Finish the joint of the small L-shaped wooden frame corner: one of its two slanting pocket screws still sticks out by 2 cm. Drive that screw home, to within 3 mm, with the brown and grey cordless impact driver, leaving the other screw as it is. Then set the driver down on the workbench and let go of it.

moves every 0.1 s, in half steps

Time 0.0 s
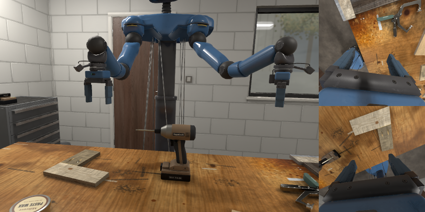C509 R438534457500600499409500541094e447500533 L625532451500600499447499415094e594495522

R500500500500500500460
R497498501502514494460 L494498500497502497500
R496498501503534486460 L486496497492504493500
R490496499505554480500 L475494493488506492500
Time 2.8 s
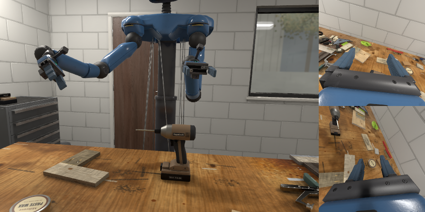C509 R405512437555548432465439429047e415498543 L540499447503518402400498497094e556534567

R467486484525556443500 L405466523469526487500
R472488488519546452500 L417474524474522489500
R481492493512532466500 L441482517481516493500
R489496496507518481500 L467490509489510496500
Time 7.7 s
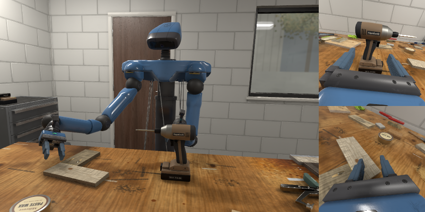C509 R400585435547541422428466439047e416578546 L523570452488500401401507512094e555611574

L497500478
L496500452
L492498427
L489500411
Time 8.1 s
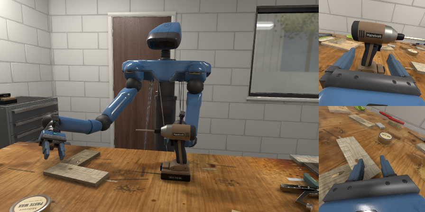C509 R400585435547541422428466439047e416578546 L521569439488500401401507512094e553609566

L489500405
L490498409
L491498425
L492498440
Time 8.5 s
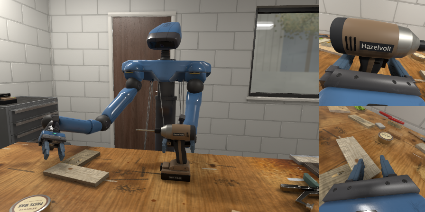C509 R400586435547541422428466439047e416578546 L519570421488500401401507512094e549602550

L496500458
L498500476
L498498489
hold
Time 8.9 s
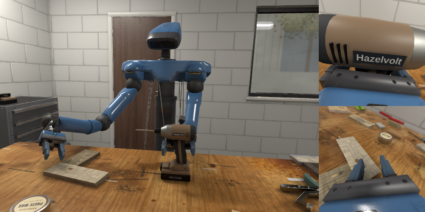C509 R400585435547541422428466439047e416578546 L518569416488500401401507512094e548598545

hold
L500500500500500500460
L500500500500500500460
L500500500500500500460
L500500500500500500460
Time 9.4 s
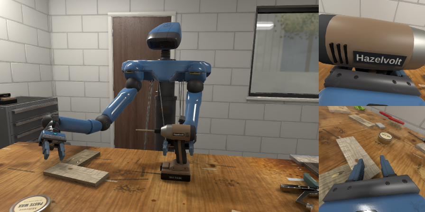C509 R400585435547541422428466439047e416578546 L518569416488500401401507512076e548598545

L500500500500500500460
L500500500500500500460
L500500500500500500490
L500500500500500500490
L500500500500500500490
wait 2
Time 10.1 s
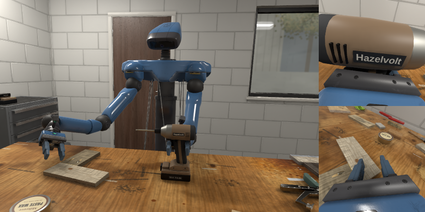C509 R400585435547541422428466439047e416578546 L518569416488500401401507512055e548598545

hold
L498500499500500500490
L498500499500500500490
L498500499500500500490
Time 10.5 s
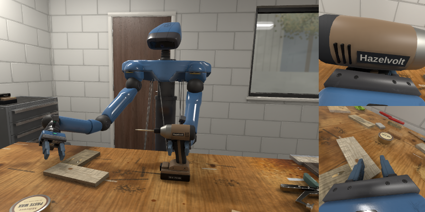C509 R400585435547541422428466439047e416578546 L519569416488500401401507512049e548598545

hold
hold
hold
L496484501503500503500
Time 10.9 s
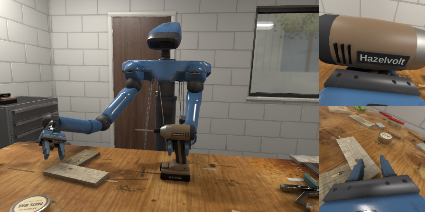C509 R400585435547541422428466439047e416578546 L519569416488500401401507512049e548598545

L491470501506500508500
L481454506511502523500
L469452515520506535500
R500494506 L455460524528510542500
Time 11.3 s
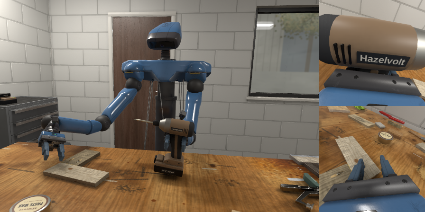C509 R400586434547541422428466439047e416578546 L514564416485507401402489514049e546596542

L444474527529510544500
L436490526531512545500
L432500529531514545500
L428500534533514544500
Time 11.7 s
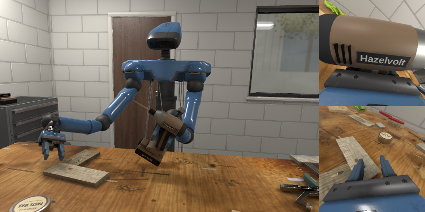C509 R400586435547541422428466439047e416578546 L501563422471521406413453516049e542594540

L425502537536516542500
L424502541536516541500
L423506545537516539500
L421506548540516537500
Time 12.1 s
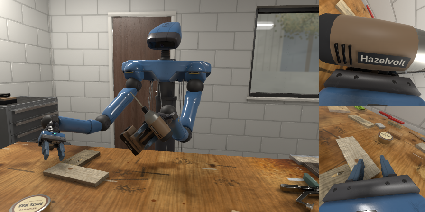C509 R400586435547541422428466439047e416578546 L483565430452532418435424509049e538591539

L422506551540516536500
L423504555540516536500
L424504558543516534500
L425502560544518531500
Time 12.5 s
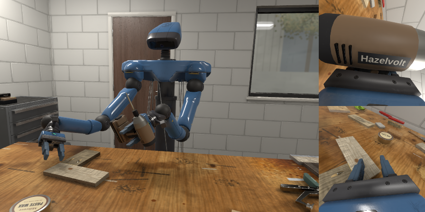C509 R400586435547541422428466439047e416578546 L465568442433538436459409489049e535590539

L429500562545518529500
L433500563547516529500
L434498566548516528500
R501496503 L436496566549516524500
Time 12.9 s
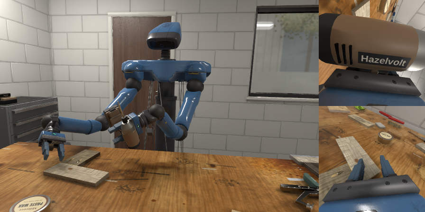C509 R400586435547541422428466439047e416578546 L449569455417538460478411461049e532588539

L440494568550516522500
L444494567550516522500
L449490567550516520500
L451488565551516518500
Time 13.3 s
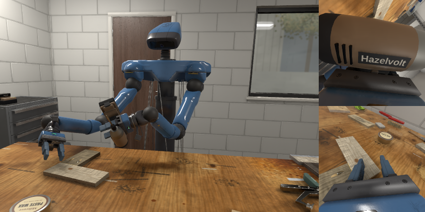C509 R400586435547541422428466439047e416578546 L436569470407533485486428432049e528587539

L454486562550516516500
L460486560550514516500
L462486559550514514500
L466486554551516512500
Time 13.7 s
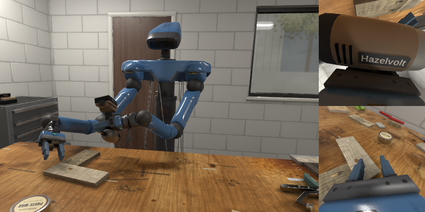C509 R400586435547541422428466439047e416578546 L426568483403522507485459410049e525586540

L469482551551516512500
L471482545552514510500
L473484541550512507500
L478486532544512507500
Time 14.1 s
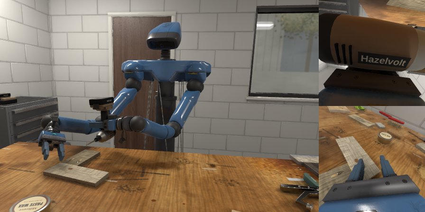C509 R400586435547541422428466439047e416578546 L419565493403506523476497403049e522584540

L482490527540510506500
L485492518533508503500
L488496511523506502500
L492498504515504501500
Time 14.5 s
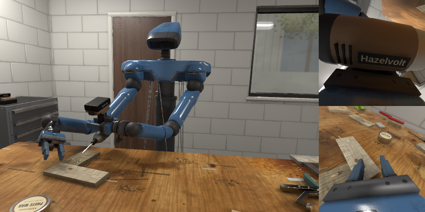C509 R400586435547541422428466439047e416578546 L415565496405493530470522407049e520583540

L496502501509502499500
hold
hold
L501494503497500497500
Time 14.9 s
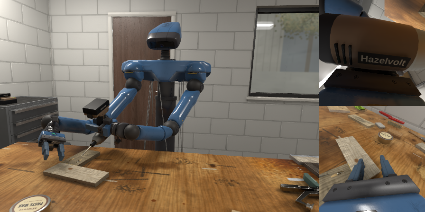C509 R400586435547541422428466439047e416578546 L414566496405491530469527409049e520583540

hold
hold
hold
L501494504497500497500
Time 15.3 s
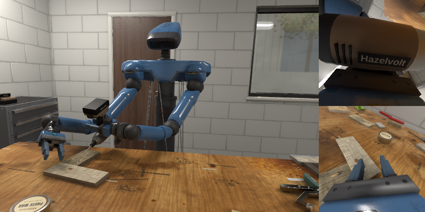C509 R399586435547541422428466439047e416578546 L414566496405491530469527409049e520583540

hold
hold
hold
hold
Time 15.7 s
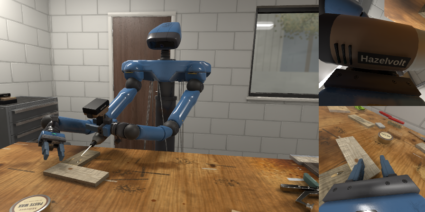C509 R399586435547541422428466439047e416578546 L414566496405492530469527409049e520583540

hold
hold
R506500494505506491500
R510502484511510481500 L501496503498500495500
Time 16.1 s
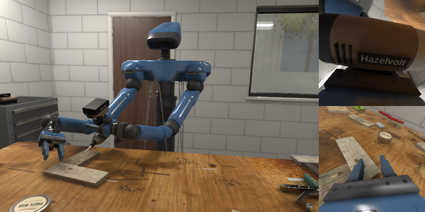C509 R400586434547541421426469440047e416578546 L414566496405492530469527409049e520583540

R512504479514512478500 L500498500499500496500
R512504477516514474500 L498500499499502496500
R515506476516514472500 L496502499499502496500
R514508478516514474500 L497502497499500496500
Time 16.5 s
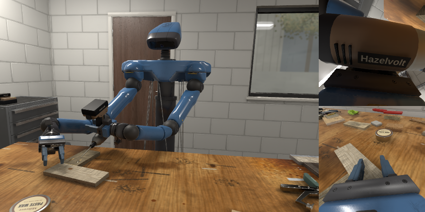C509 R403588428547541422416492446047e416574542 L413567496405493531468528409049e519582539

R512506477516516474500 L497502497499500496500
R514508478516514474500 L495500496499500496500
R514512478513512475500 L495500496499500496500
R510516483512512479500 L498500495
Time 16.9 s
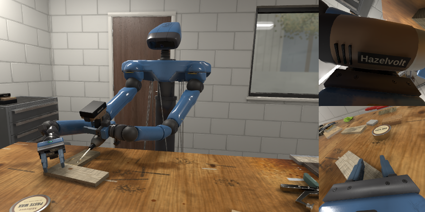C509 R405591423547540422412516455047e417569538 L412569494405494531469531410049e518580538

R506514494508508488500
R504512506 L501496498
R506510513
R506506513 L500494500
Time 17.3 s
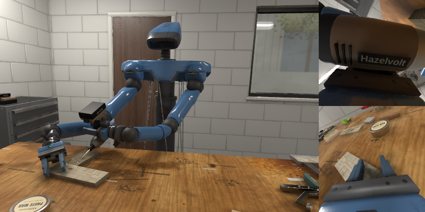C509 R406595422546541422411523459047e418570539 L412570493405494531469531410049e518579537

R503510510 L498494499
R504520508 L499494497
R504524508 L499496497
R504532508 L499498496
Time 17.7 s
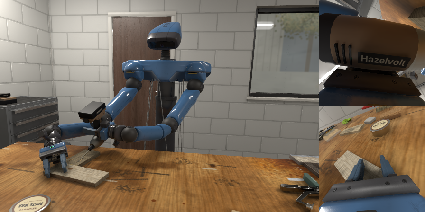C509 R407595423546540421411521459047e418572539 L412569493405494531469531410049e517578537

R504536508 L498498495
R504538508 L498498495
L496500492
R504538508508500496500
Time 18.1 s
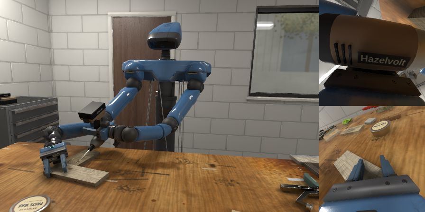C509 R407595423546539420411519458048e418572539 L412569492405494530470531410049e517577536

hold
L496504494
hold
hold
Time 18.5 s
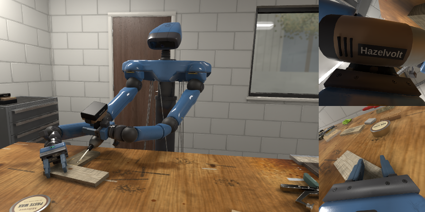C509 R407595423546538420411519458048e418572539 L412569492405493529470530409049e517577537

hold
L495504496
hold
L496502494
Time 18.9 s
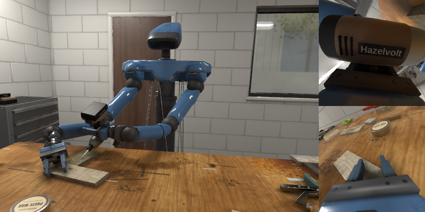C509 R407595423546538420411519458048e418572539 L411569491405493529470530409049e517577536

L495504496
L495504496
L496504494499504496500
hold
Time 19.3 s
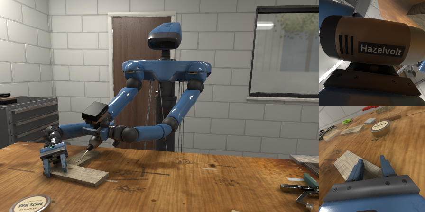C509 R407595423546539420411519458048e418572539 L412569491404493528471530409049e517577536

L495504496
hold
L495504496
hold
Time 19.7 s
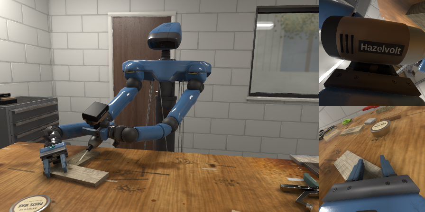C509 R407595423546539420411519458048e418572539 L412569491404493528471531409049e517577536

hold
L495502496
hold
hold
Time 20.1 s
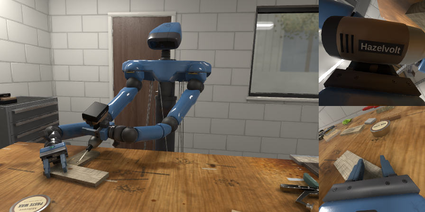C509 R407595423546539420411519458048e418572539 L411569490404493528471531409049e517576536

L495504496
hold
L498502495
L497504497
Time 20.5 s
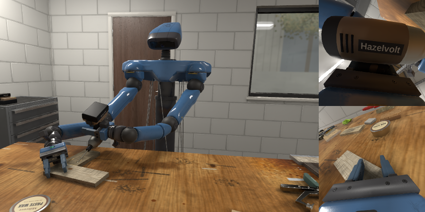C509 R407595423546539420411519458048e418572539 L411569490404492528471531409049e517576535

hold
L495502496
hold
hold
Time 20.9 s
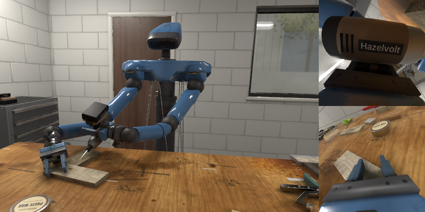C509 R407595423546539420411519458048e418572539 L411569489404492528471531410049e517575535

hold
hold
L498500495
hold
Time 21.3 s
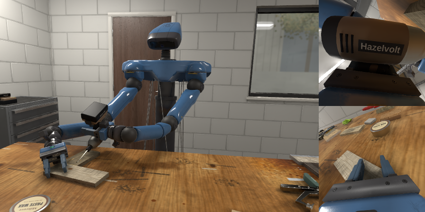C509 R407595423546539420411519458048e418572539 L411569490405494529470531410049e517575535

L498502495
hold
L495502496
hold
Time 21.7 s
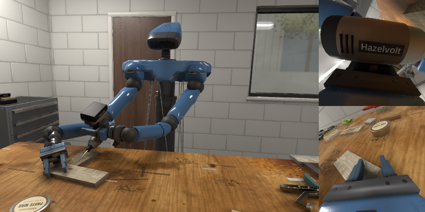C509 R407595423546539420411519458048e418572539 L411569489405494530470531410049e516574534

L496502494
hold
L496502494
hold
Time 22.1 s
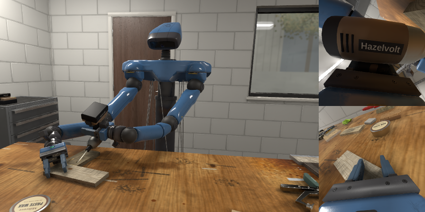C509 R407595423546539420411519458048e418572539 L411569489404492528471532410049e517575535

hold
L495504496
hold
L495504496
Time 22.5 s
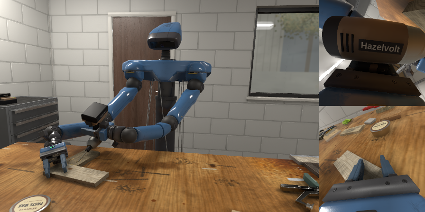C509 R407595423546539420411519458048e418572539 L411569489404492528471531410049e517574534

hold
L495504496
L495504496
L495504496
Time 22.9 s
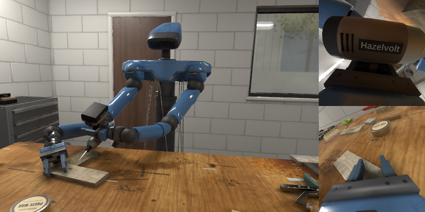C509 R407595423546539420411519458048e418572539 L411569488404492528471531409049e516574534

L495504496
L495504496
L495504496
hold
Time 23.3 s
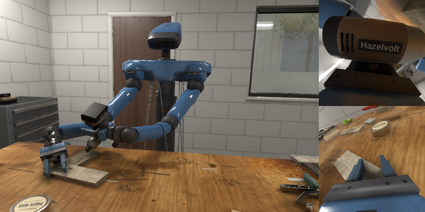C509 R407595423546539420411519458048e418572539 L411569488404492528471531409049e516574534

L495504496
hold
hold
L495506496
